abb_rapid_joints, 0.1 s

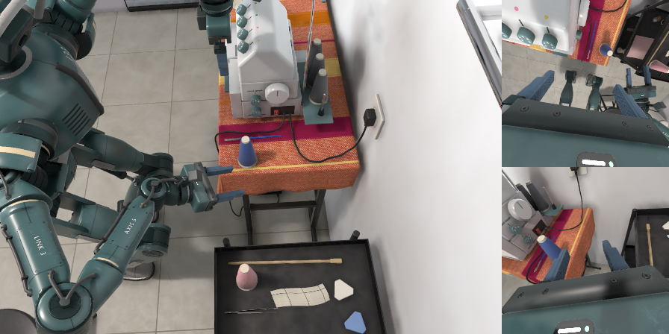R joints 96 64 -120 135 1 -49 -86, 476 -166 126, 84 33 -43, 36 -93 0, 62. L joints 129 15 -106 72 -53 97 -126, 477 60 341, 0 0 -100, 0 -100 0, 110. Torso joints 289. Camera 538 -626 1007, -2 49 -87, 100 -4 -4
T_ROB_R: MoveAbsJ [95.9,63.7,-120.2,135.2,0.7,-48.5,-85.8], vmax, fine, tool0;
T_ROB_R: g_MoveTo 62.2;
T_ROB_L: MoveAbsJ [128.8,15.0,-106.1,72.2,-53.1,97.3,-125.8], vmax, fine, tool0;
T_ROB_L: g_MoveTo 110.0;
Set_torso [289.4];

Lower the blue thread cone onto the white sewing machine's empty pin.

T_ROB_R: MoveAbsJ [96.2,60.2,-119.6,133.1,1.4,-41.2,-88.2], vmax, fine, tool0;
